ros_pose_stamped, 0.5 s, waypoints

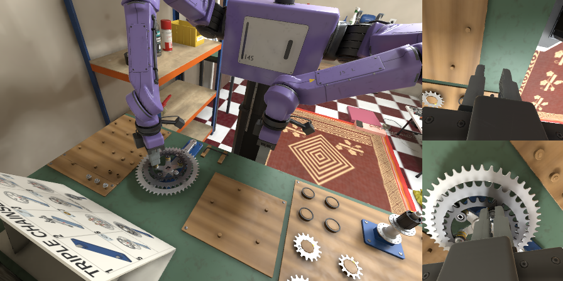R 511 -223 72, 0 0 -100, -55 -84 0, 9. L 373 87 127, 0 0 -100, -100 -1 0, 24. Base. Camera 840 99 546, -70 -28 -65, -43 90 8
right_pose: {position: {x: 0.5108, y: -0.2232, z: 0.0721}, orientation: {x: -0.958, y: 0.286, z: -0.001, w: 0.002}}
right_gripper: {position: 0.0089}
left_pose: {position: {x: 0.3731, y: 0.0866, z: 0.1271}, orientation: {x: 0.712, y: -0.702, z: 0.001, w: 0.001}}
left_gripper: {position: 0.0241}
base: {forward: 0.0000, left: 0.0000, turn_left: 0.000}

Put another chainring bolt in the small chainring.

right_pose: {position: {x: 0.5104, y: -0.2230, z: 0.0705}, orientation: {x: -0.581, y: 0.814, z: -0.001, w: -0.001}}
right_gripper: {position: 0.0000}
left_pose: {position: {x: 0.3734, y: 0.0868, z: 0.1269}, orientation: {x: 0.712, y: -0.702, z: 0.001, w: 0.002}}
